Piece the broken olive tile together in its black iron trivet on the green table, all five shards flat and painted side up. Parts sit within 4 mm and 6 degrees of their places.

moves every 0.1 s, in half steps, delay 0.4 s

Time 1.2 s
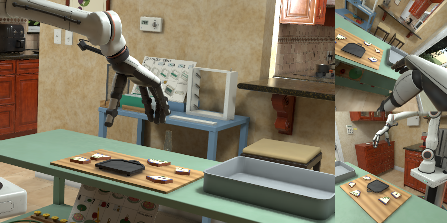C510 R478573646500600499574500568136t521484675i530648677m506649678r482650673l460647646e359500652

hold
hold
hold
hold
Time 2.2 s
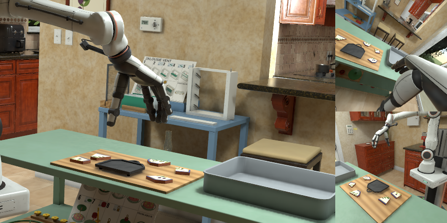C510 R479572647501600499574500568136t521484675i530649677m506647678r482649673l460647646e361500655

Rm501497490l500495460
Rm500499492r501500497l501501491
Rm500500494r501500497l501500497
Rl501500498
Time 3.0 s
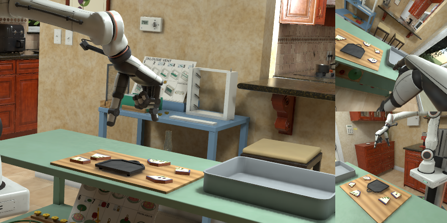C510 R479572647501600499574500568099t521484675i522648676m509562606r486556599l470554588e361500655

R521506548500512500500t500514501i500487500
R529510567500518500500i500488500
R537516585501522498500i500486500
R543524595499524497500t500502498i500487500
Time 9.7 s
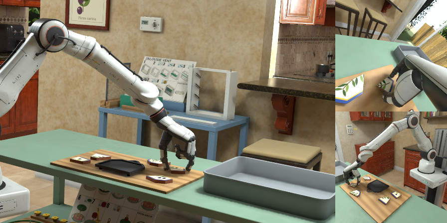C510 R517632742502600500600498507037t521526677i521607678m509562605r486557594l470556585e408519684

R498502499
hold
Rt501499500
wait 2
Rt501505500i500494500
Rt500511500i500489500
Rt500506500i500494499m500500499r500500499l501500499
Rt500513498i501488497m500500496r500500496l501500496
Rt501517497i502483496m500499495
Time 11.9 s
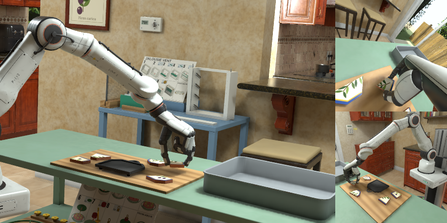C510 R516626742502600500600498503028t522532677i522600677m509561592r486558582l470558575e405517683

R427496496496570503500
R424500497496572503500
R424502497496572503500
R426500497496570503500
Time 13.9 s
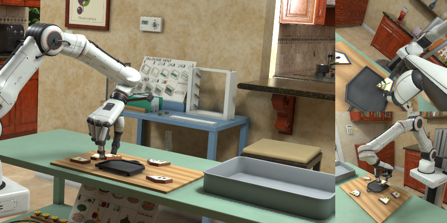C510 R454623739500600498451499413029t522532677i521600677m509564589r486561579l469559572e402523699

R493512512497500501500
R496514507
R501514503
R502514501
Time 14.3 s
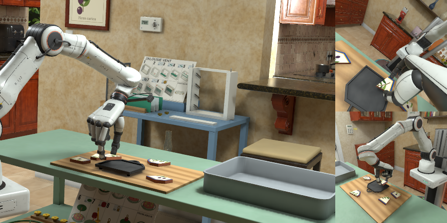C510 R453623740499600498451498413029t522532677i521600677m509564589r486561579l469559572e402524699

R501512498
R499510497
R497504496
R495502497
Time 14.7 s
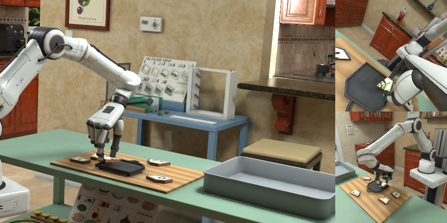C510 R453626742498600497451496413029t522532677i521600677m509564589r486561579l469559572e403526702

R495502497
hold
hold
Rt500509498i501493499
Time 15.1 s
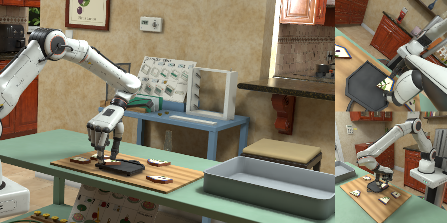C510 R453629742498600497451496413029t522532677i522600677m509564589r486561579l469559572e404527702

R499500497t499500500i500499500
R499498497t500499500i500501500
R499496497t500498500i500502500
R498492499t500499500i500502500
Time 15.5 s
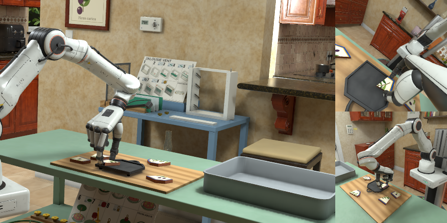C510 R452629742498600497451497413029t522532677i522600677m509564589r486561579l469559572e403527702

R498486499t500498500i500502500
R499476497t500492500i500509500m500499506r500498505l500500503
R500472500t500491500m500499508l500499505
R496476511t500493500i500507500m500500508r500497510l501496506
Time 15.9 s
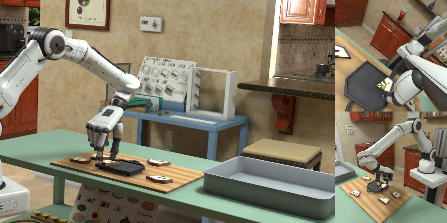C510 R452629742498600497451497413032t521529677i521602678m509564589r486561579l469559572e403527702

R491482525m500500508l501497507
R485488544m500499507r500500505l500500504
R478492563501500498500m500499506r500500503l500501504
R472498583503500499500r500500503l501500503
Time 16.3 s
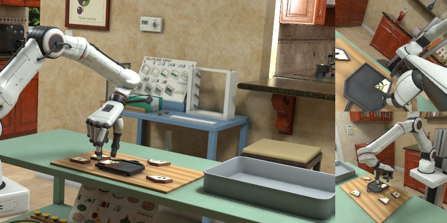C510 R452624742498600497451497413044t521522677i521611678m509563596r486559584l469558576e402525701

R470502591m500500502l501499503
R471506585505500498500r500499502
R475508573
R482506552
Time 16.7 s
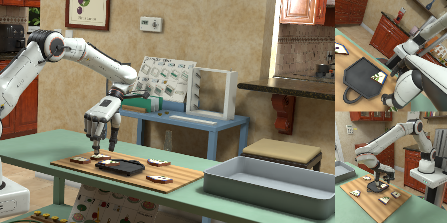C510 R448622754499600497451497413046t521520677i521612678m509562604r486558591l469557582e402529706

R490506534
R496502516
hold
hold
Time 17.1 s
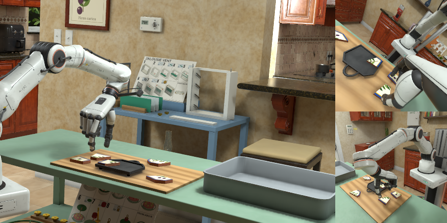C510 R442623771499600499451499413046t521520677i521612678m509562605r486557593l470556584e401539716

hold
hold
hold
R499508497t500503500i500499500
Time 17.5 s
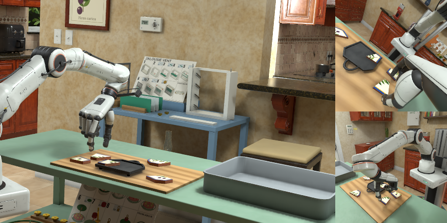C510 R441624775499600499451499413046t521520677i521612678m509562605r486557594l470556585e401543719

R499520497500502500500t500508500i500493500m500500498r500501498l500500499
R498530499t500503500i500498500m500499500r499500500l501500500
R499530497t501509499i501492499m500500498r500500498l501500498
R499524497t500498500i500502500m500500501r500500501l500500501
R499520497r500500501
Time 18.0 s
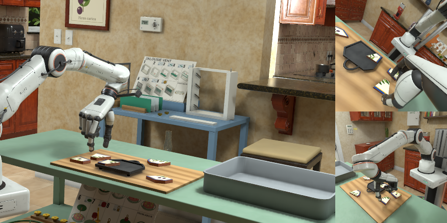C510 R441625775499600500451500413044t521521677i521611678m509562605r486557594l470556584e401542719

R501512498l500500501
R499506497
hold
hold
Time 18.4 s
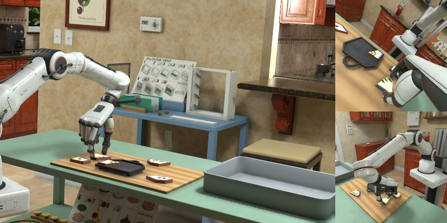C510 R441632775499600499450499413036t522527676i522607677m509562604r486557593l470556584e402545720

Rt500503500i500498500
R499500497t500506500i500492500
Ri500490500
Rt500505500i500501500
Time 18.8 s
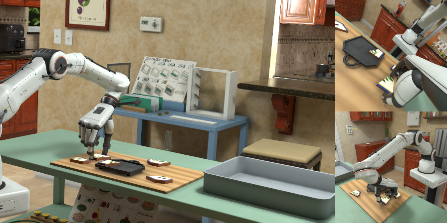C510 R441633775500600500450500413040t521525677i521609678m509562605r486557594l470556585e402545720

R500500496i500499500
Rt501510499i501492499m500500497r500501497l501500498
R500494496t501516497i501484497m500499495r500500496l501500496
R497488496t502518497i502483497r500500496
R499476497t501519496i502482496m500500495r500500496l501501496
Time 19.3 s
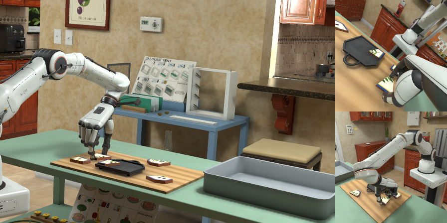C510 R441633775500600500450500413034t521527677i521604678m509562605r486557594l470556585e402545720

R499468497500498500500m500500495r500500496l501501496
R501464494500492500500r500501496
R504466489500482500500m500500496r500501496l500501497
R508472482500468500500m500500496r500501496l500501497
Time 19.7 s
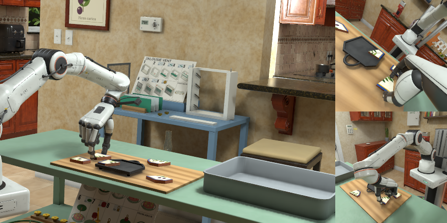C510 R441632775499600500450500413031t521530677i521603678m509561601r486557590l470556581e402545720

R510480478500456500500
R513486473498444499500m500501496r499501497l500501497
R513490468498436499500
R514494467500432500500m500502498r499502498l500501498
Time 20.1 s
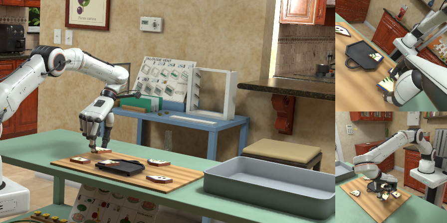C510 R442625774499600500456500410031t521530676i522603678m509561596r486558585l470557577e400541719

R514496467501432498500
R516498468499432497500
R516498468499432497500m500501499r500502499
R514496467499432497500
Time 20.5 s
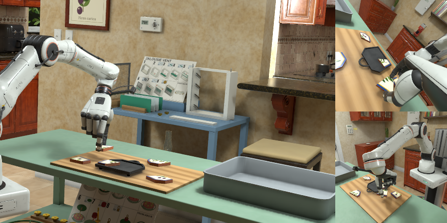C510 R444622770499600500490500401031t521530676i522603678m509562591r486558582l469558574e394532714

R514496467501430498500
R514498467501432498500
R514498467501434498500
R514496467501432498500
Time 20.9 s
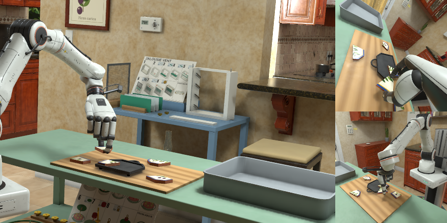C510 R448622763499600500546500411032t521530676i522603678m509564590r486560580l469559573e387519703

R515496465501430498500
R515498465501432498500
R514498467503432499500
R514498467503430499500
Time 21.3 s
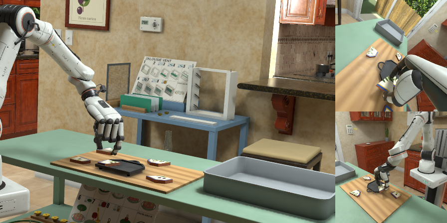C510 R452622756500600500584500446032t521530676i522603678m509564589r486561580l469559573e380509688

R515498469503436499500
R512498475503448499500
R509496480503460499500
R507496483503468499500
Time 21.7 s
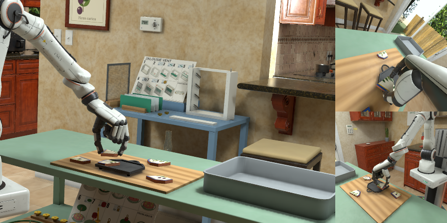C510 R455622749500600499600500496032t521530676i522603678m509564589r486561580l469559573e374503672

R507498483504470500500
R506498485502472501500
R507498488502478501500
R506498490503482499500
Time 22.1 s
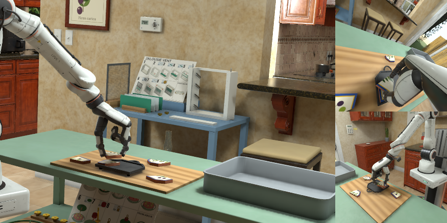C510 R458622744500600499593500537032t521530676i522603678m509564589r486561580l469559573e371501663

R506500490503482499500
R506500490500480500500
R506500490500480500500
R503498490502480501500
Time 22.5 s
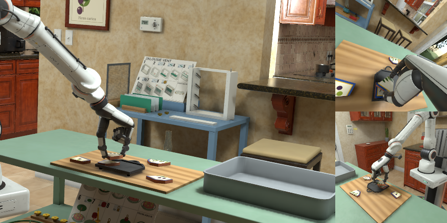C510 R459622741500600500584500555032t521530676i522603678m509564589r486561580l469559573e370501661

R504500489502478501500
R506502490500476500500
R506502490500476500500
R504500489502476501500
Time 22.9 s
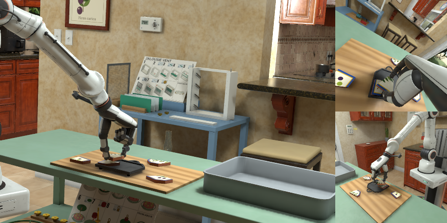C510 R461622739501600500575499567032t521530676i522603678m509564589r486561580l469559573e371501661

R504500489502476501500
R506502490502480501500
R504502493500488500500
hold
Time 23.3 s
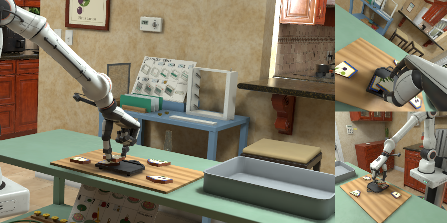C510 R462623737501600500562499579032t521530676i522603678m509564589r486561580l469559573e373501661

hold
R505498496499500502500
R511500492495500504500
R511504492495500504500
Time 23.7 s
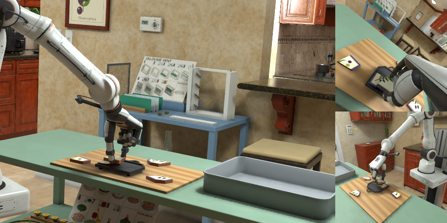C510 R463623735500600501550499587032t521530676i522603678m509564589r486561580l469559573e376502662

R506510497496500503500
R502512497497500501500
R501512498
R499508502
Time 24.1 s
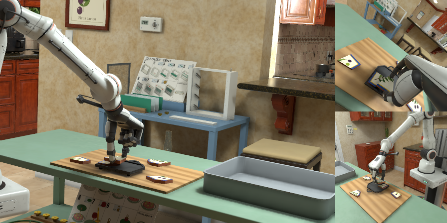C510 R464623735499600499549501587032t521530676i522603678m509564589r486561580l469559573e378502662

R498504503
R498506503
R498508499
R497504496
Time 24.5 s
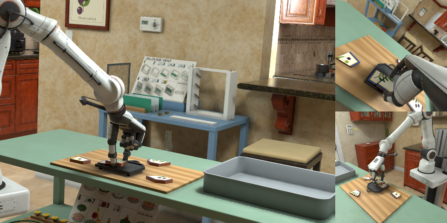C510 R465626734497600497549504587032t521530676i522603678m509564589r486561580l469559573e380503664

R496500495
hold
hold
hold
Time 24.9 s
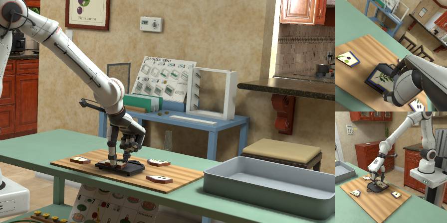C510 R465628735498600497549504587032t521530676i522603678m509564589r486561580l469559573e381503664

R498500499t501509499i501491499
Rt499500500i500499500
Rt500499500i500501500
R500498500t500498500i500501500
R500492500t500498500i500502500
R499486497t500498500i500502500
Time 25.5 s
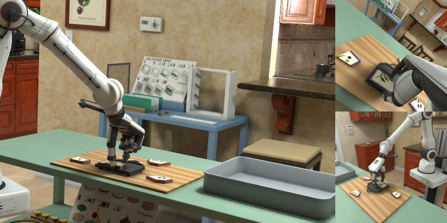C510 R465629734498600497549504587033t521530677i522604678m509564589r486561580l469559573e381503664

R499476497t500492500i500508500m500498506r500497504l500499502
R498470499500498500500t500491500i500508500m500497510r500496505l501497508
R491476504500490500500m500497511r500497509l500499506
R482484511500480500500m500500509r500500506l501499503
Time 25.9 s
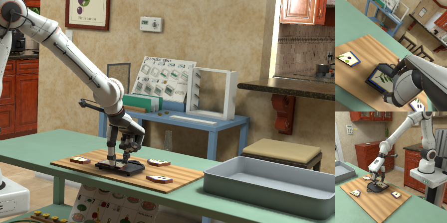C510 R465628735498600497549504587036t521527677i522606678m509564589r486561580l469559573e381503664

R469488519502466501500m500501506r500500504l500500502
R456492526503454499500m500501504r500500503l500500502
R445496533503442499500r500500503l500500502
R435496539503432502500m500500501r500500503l501500502
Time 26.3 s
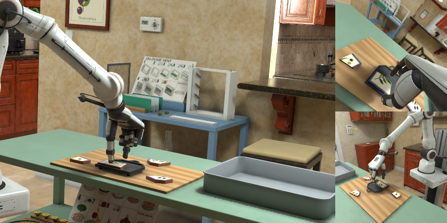C510 R463623735498600497545503589047t521519677i521614678m509561600r486557587l469557579e378502663

R434498541503428502500r500500503l501500502
R434500541503428502500l501500502
R432502540503428504500l500499502
R432504540504430505500
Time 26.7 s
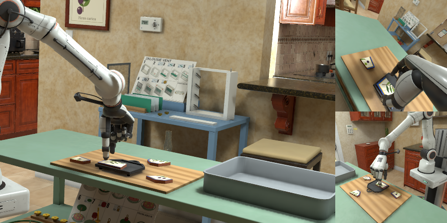C510 R453621742501600498508502600049t521518677i522614678m509562605r486557591l469557581e379502664

R441508536503438506500l501499501
R449512529502446505500
R464512519500462504500l501500501
R477508512501476503500
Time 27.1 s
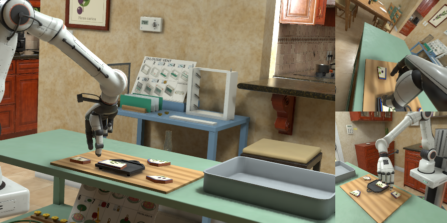C510 R438621750502600500455501589049t521518677i522614678m509562605r486557594l469556584e384504670

R488504505501488503500
R496500500
hold
hold
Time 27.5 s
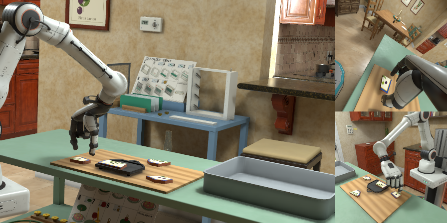C510 R429624756501600501426500568049t521518677i522614678m509562605r486557594l470555584e389508677

R499502502t501503500i500497500
R500504504t501504500
R500508504502500501500t501509499i501491499m500500497r500500497l500500497
R500512504t500502500i500498500m500500501r500499500l500500499
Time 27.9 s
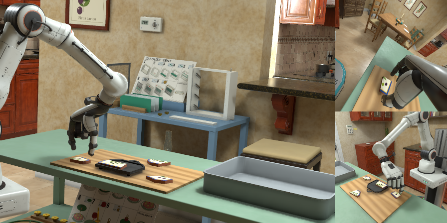C510 R428624757500600501424499565049t521518677i522614678m509562605r486557594l470556585e390509679

R500516504i500501500m500500501r500500501l500500501
R499520502l500500502
R498524499
R499524497
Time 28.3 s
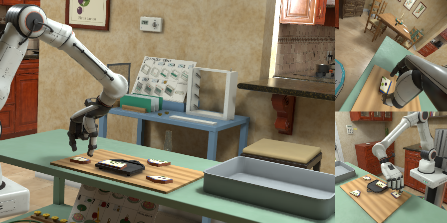C510 R428626758499600501424498565040t522524676i522608678m509562604r486557593l470556583e391509680

R499516497
R499508497
R499504497500500500500
hold
